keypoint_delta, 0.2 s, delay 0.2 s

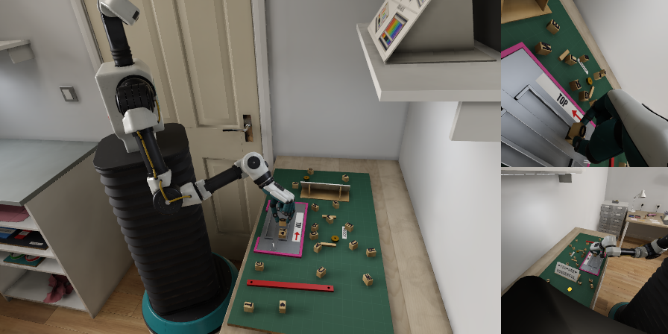R 51 718 811, -8 94 -33, 97 -1 -24, 10, tips 16 29 124, 16 63 125, 7 44 63, -10 43 55, -22 42 51. Base. Camera 789, -4 52 85, 100 9 0

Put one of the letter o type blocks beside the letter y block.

R499519500510499498491499503t501511497i501490497m500500500r500500500l501499501 B500500500
